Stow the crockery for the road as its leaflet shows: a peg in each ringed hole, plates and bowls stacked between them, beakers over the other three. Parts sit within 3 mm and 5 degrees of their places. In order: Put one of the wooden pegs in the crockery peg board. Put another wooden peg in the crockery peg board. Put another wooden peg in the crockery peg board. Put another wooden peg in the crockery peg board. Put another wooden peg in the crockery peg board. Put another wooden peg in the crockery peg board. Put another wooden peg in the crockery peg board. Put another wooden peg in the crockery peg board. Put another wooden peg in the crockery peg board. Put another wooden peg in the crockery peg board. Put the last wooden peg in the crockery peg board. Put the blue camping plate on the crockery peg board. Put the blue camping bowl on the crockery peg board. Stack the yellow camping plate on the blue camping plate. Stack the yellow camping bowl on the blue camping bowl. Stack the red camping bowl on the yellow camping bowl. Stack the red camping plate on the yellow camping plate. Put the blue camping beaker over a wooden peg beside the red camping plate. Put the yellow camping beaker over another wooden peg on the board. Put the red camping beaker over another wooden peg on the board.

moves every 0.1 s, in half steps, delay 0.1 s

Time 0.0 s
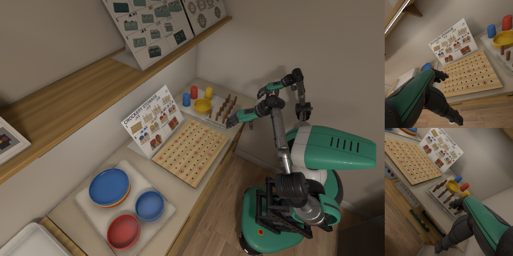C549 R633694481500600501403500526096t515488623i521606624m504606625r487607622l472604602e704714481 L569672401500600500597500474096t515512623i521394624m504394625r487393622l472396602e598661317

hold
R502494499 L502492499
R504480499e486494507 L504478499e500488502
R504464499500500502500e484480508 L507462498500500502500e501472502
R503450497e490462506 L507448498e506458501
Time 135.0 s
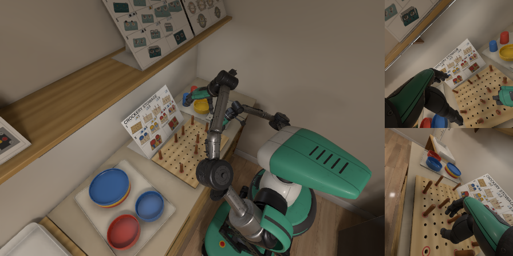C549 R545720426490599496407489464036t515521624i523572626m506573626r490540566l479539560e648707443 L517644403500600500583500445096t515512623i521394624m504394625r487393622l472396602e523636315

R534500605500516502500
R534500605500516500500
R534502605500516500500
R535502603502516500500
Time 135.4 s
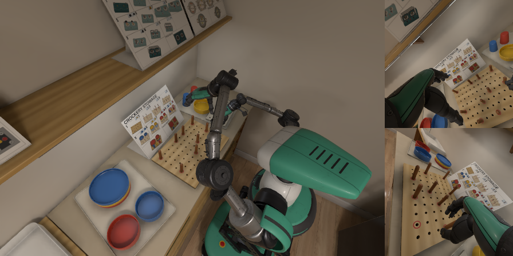C549 R552720448488599497404488475036t515521624i524572626m506572626r490540566l479539560e658700442 L517644403500600500583500445096t515512623i521394624m504394625r487393622l472396602e523636315

R537500603502516500500
R535500603500516500500
R535502603500514500500e493498504
R533502603502514500500
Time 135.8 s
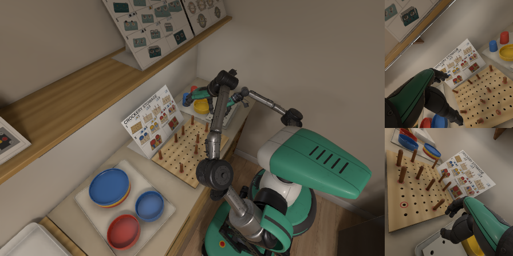C549 R559720470487599498402487486036t515521624i524572626m506572626r490540566l479539560e661697441 L517644403500600500583500445096t515512623i521394624m504394625r487393622l472396602e523636315

R533500603502516500500
R531500602500516500500
R531500602500516500500
R529502600502514499500
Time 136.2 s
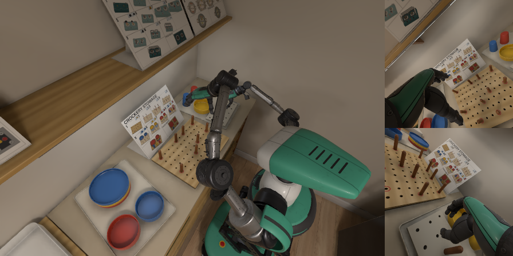C549 R566720492486599499401486497036t515521624i524572626m506572626r490540566l479539560e656700443 L517644403500600500583500445096t515512623i521394624m504394625r487393622l472396602e523636315

R525510582502512499500
R517516560502510500500
R509512533
hold
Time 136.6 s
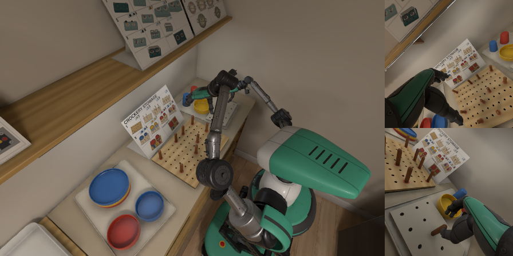C549 R572722510486599500401486506036t515521624i524572626m506572626r490540566l479539560e647702445 L517644404500600500583500445096t515512623i521394624m504394625r487393622l472396602e523636315

R500500500
R500500498500500498500
hold
hold
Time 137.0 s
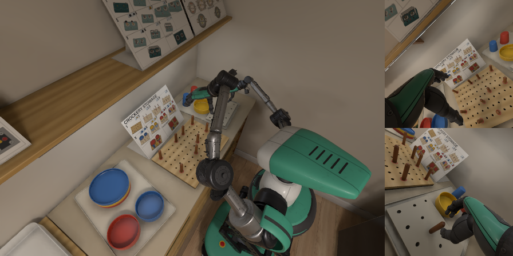C549 R572723511486599501401486506036t515521624i524572626m506572626r490540566l479539560e646702446 L517644403500600500583500445096t515512623i521394624m504394625r487393622l472396602e523636315

R500528500t500503500i500496500m501496500
R502552500t500506500i500494500m501494500
R502556500i500494500m500494500
R500540500t500505500i500496500m500496500
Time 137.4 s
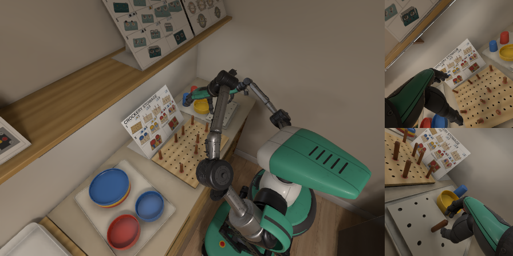C549 R573729511487599501401487506030t515524624i524569626m506569626r490540566l479539560e647704445 L517644403500600500583500445096t515512623i521394624m504394625r487393622l472396602e523636315

R499520498t500503499i500497499m500497499
Rt500509498i500494499m500494498r500500498l500500498
Rt499501500i500499500m500499500r500500501l501500500
R500500500i500501501r500500501
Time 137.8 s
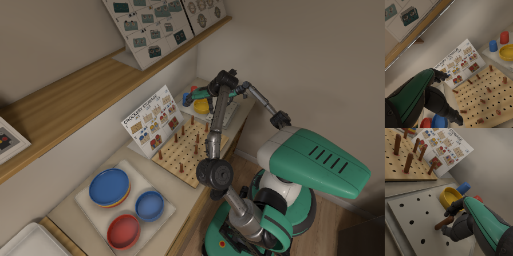C549 R572734511486599501401486506019t516530624i524563625m506564625r490540566l479539559e647705444 L517644404500600500583500445096t515512623i521394624m504394625r487393622l472396602e523636315

Rm500503500r500500501l500500501
Rm500501500
Rt500499500
hold
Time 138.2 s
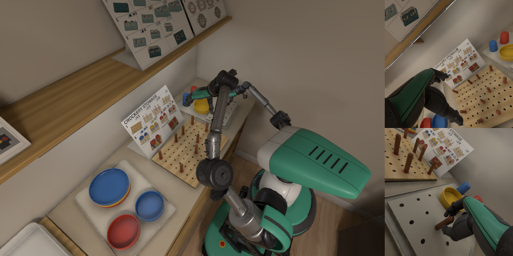C549 R572734511486599501401486506020t515529624i524564626m506565625r490540566l479539560e647705444 L517644404500600500583500445096t515512623i521394624m504394625r487393622l472396602e523636315

Rt501507500i498496500m498496501
Rt501509500i498495499m498494499
Rt501509500i498494499m498493499
Rt501511499i499493499m499492497
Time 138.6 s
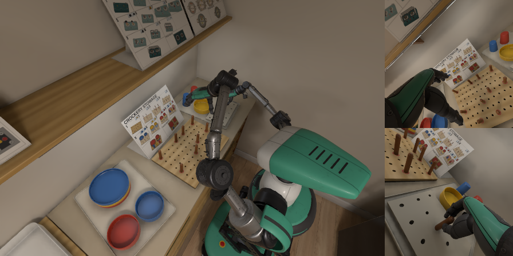C549 R572734511486599501401486506012t516534625i522560626m504562626r490540566l478539560e647705444 L517644403500600500583500445096t515512623i521394624m504394625r487393622l472396602e523636315

Rt501513497m499492496
Rt501517495i499493498m500491496
Rt499517495i499492497
Rt498518494
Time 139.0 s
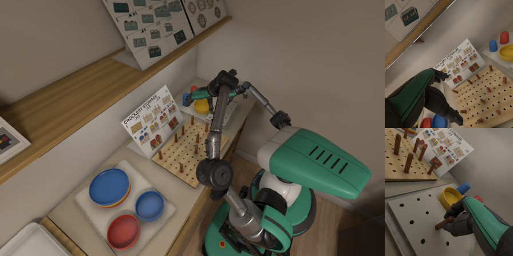C549 R573734511486599501401486506008t517537625i521559626m502560625r490540566l478539560e647705444 L517644403500600500583500445096t515512623i521394624m504394625r487393622l472396602e523636315

Rt497518494
hold
hold
R500484500
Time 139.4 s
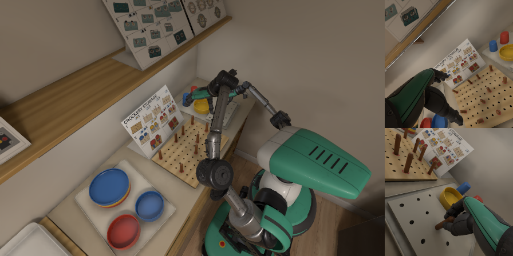C549 R573734511487599501401486506008t516538625i521559626m502561626r490540566l478539560e647705444 L517644403500600500583500445096t515512623i521394624m504394625r487393622l472396602e523636315

R500470500
R500458500
R499458494
R495466468502496500500e525484498
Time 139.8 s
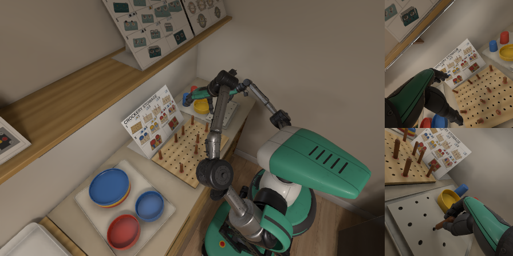C549 R572728511486599501401486506008t516538625i521558626m502561626r490540566l478539560e647704445 L517644403500600500583500445096t515512623i521394624m504394625r487393622l472396602e523636315

R489480436500492502500e550484489
R484490412500490502500
R483494399500488502500
R479494392498486501500
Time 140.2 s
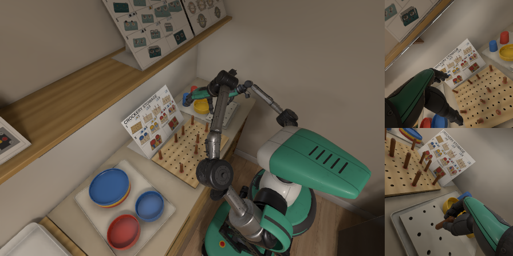C549 R570724497486599501401486501007t515538625i521558626m502561626r490540566l478539560e656700443 L517644404500600500583500445096t515512623i521394624m504394625r487393622l472396602e523636316

R477496390498486501500e535496484
R477496392498486501500e521530482
R478496394498486501500e512544482
R478494394498486500500
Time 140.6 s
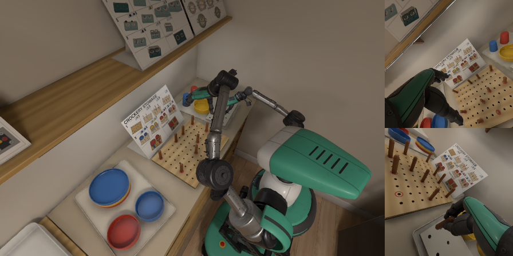C549 R565723474485599499402485490007t515538625i521558626m502561626r490540566l478539560e664699439 L517644403500600500583500445096t515512623i521394624m504394625r487393622l472396602e523636315

R478494394500486500500
R478494394500484502500
R479496392498484501500
R476496393498486501500
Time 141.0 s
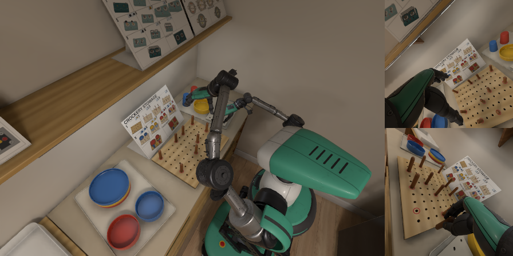C549 R560722452485599498403485480007t515538625i521558626m502561626r490540566l478539560e666705437 L517644403500600500583500445096t515512623i521394624m504394625r487393622l472396602e523636315

R477502400498488500500e503486505
R483524426500492500500e502494500
R492544457e506512493
R496534483498498501500
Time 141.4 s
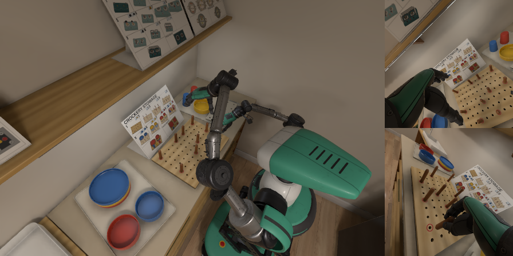C549 R556726434486599497405485473007t515538625i521558626m502561626r490540566l478539560e666704437 L517644403500600500583500445096t515512623i521394624m504394625r487393622l472396602e523636315

R499514496
hold
hold
R498500493503500495500
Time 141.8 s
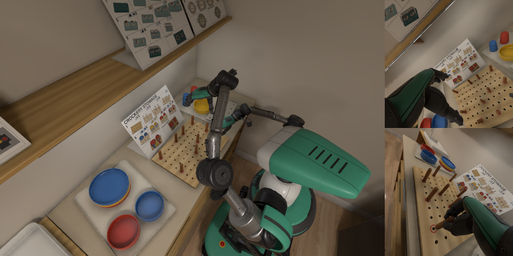C549 R556729432485599496405484473007t515538625i521558626m502561626r490540566l478539560e666706436 L517644404500600500583500445096t515512623i521394624m504394625r487393622l472396602e523636316

R498502489505500489500
R499506494504500491500
R500510498
R500512500
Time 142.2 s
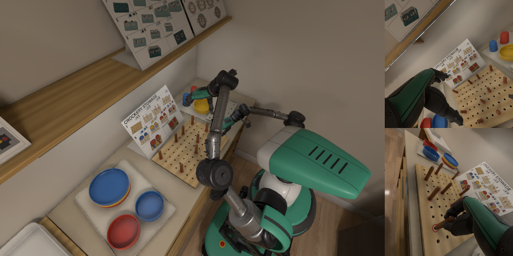C549 R556730431491600498404491472007t515538625i521558626m502561626r490540566l478539560e665700439 L517644403500600500583500445096t515512623i521394624m504394625r487393622l472396602e523636316

R500512500
R500514500
R500516500
hold
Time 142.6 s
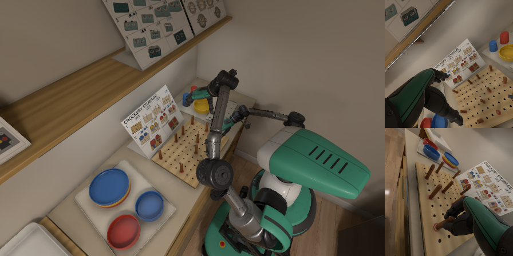C549 R556733431490600498404490472007t515538625i521558626m502561626r490540566l478539560e665701438 L517644403500600500583500445096t515512623i521394624m504394625r487393622l472396602e523636316

hold
hold
Rt498505498i499494498m501493497
R500500500t499502499i500498499m500497499
Rt500499500i500501500m500501500
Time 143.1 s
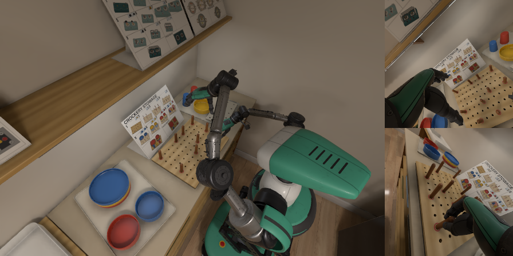C549 R556734431490600498404490472008t515537625i521558626m502561626r490540566l478539560e666702438 L517644403500600500583500445096t515512623i521394624m504394625r487393622l472396602e523636316

Ri500502500m500502500
Rt500499500i500503500m500502500
R500498500t500498500i500503500m500502500
Rt500493499i500506500m500505500
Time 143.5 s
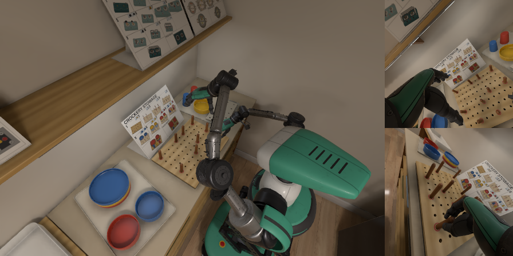C549 R556734431490600498404490472012t515535625i521560625m502564626r490540566l478539560e666702438 L517644403500600500583500445096t515512623i521394624m504394625r487393622l472396602e523636316

Rt500488499i501510500m502511499
Rt500486499i501513500m503514499
Ri502509500m503509500
Rm503502500
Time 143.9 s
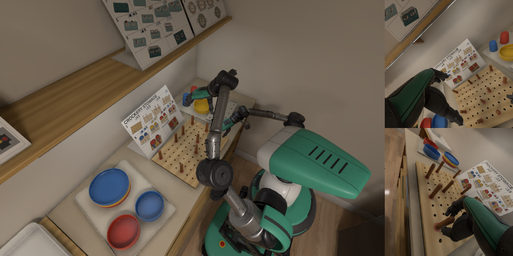C549 R556733431490600498404490472033t515525625i522570625m503574625r490540566l478539560e666702438 L517644403500600500583500445096t515512623i521394624m504394625r487393622l472396602e523636316

R500500498i501500500m502497500e495518497
Re490542491
Re482558488
Re479562485
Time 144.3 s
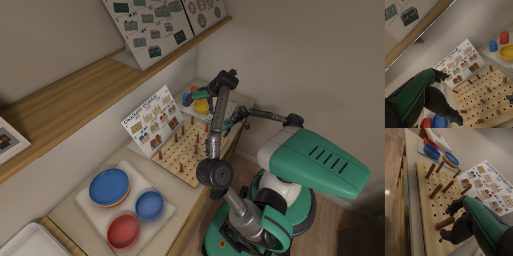C549 R556733431490600498404490472040t515519624i523574625m506575625r490540566l478539560e665706437 L517644403500600500583500445096t515512623i521394624m504394625r487393622l472396602e523636316

Re481552485
hold
hold
hold
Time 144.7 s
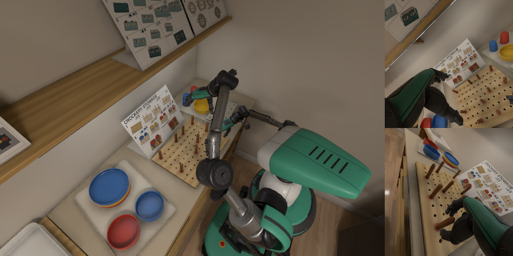C549 R556733431490600498404490473040t515519624i523574625m506574625r490540566l478539560e662716434 L517644403500600500583500445096t515512623i521394624m504394625r487393622l472396602e523636315

R498464501
R494432509500498500500
R484426531
R474440556
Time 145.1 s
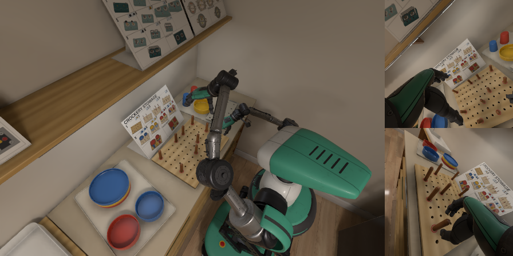C549 R555727432490600498404490472040t515519624i523574625m506574625r490540566l478539560e660712437 L517644403500600500583500445096t515512623i521394624m504394625r487393622l472396602e523636315

R467446570498500501500
R464448574497500503500
R464448572499498504500
R467450570501498504500
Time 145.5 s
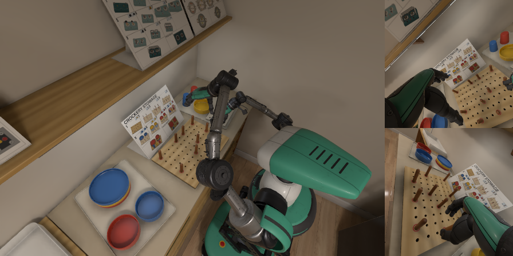C549 R549715445490599496405489472040t515519624i523574625m506574625r490540566l478539560e649708443 L517644403500600500583500445096t515512623i521394624m504394625r487393622l472396602e523636315

R471456559501500504500
R477464546
R487478528
hold
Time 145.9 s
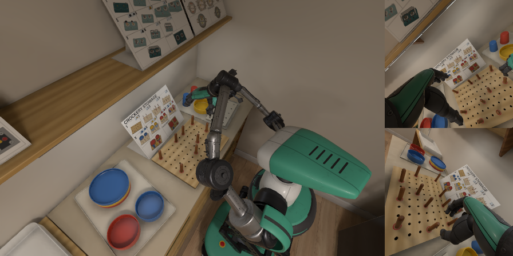C549 R543706458488599496405487472040t515519624i523574625m506574625r490540566l478539560e636707446 L517644403500600500583500445096t515512623i521394624m504394625r487393622l472396602e523636315

R500500500
hold
hold
L498500500500498498500
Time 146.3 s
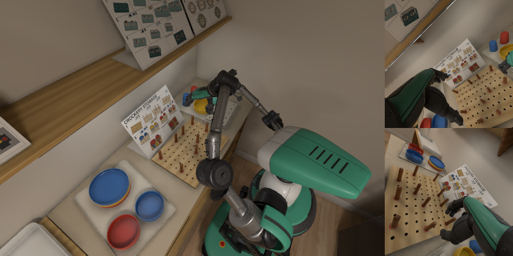C549 R543705459487599496405487472040t515519624i523574625m506574625r490540566l478539560e635706446 L517644403500600500583500445096t515512623i521394624m504394625r487393622l472396602e523636315

L494500499503496495500
L489502495506490491500
L481504493510484486500
L475504492513478480500
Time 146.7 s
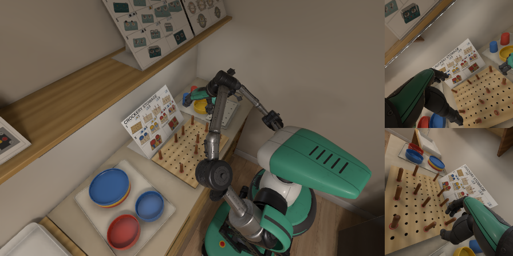C549 R543705460487599496405487472040t515519624i523574625m506574625r490540566l478539560e635706446 L516644403504600502585498448096t515512623i521394624m504394625r487393622l472396602e522637315

L467504490516474475500
L462508487518468469500
L454510485521462464500
L447512481522454460500
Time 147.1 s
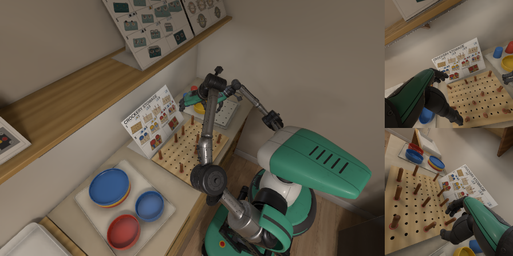C549 R543705460487599496405487472040t515519624i523574625m506574625r490540566l478539560e635706446 L510646402520597515592487464096t515512623i521394624m504394625r487393622l472396602e517640312

L442512478523448456500e469522466
L435516472522444452500e468524461
L427518468523440448500
L423522461522434444500
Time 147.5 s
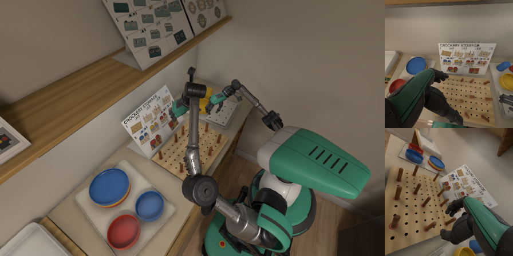C549 R542705459487599496405487472040t515519624i523574625m506574625r490540566l478539560e635707446 L499648398538583542592461494096t515512623i521394624m504394625r487393622l472396602e510645304

L416526455518428441500
L412532448517424436500
L410538439516420434500
L410544431512418431500
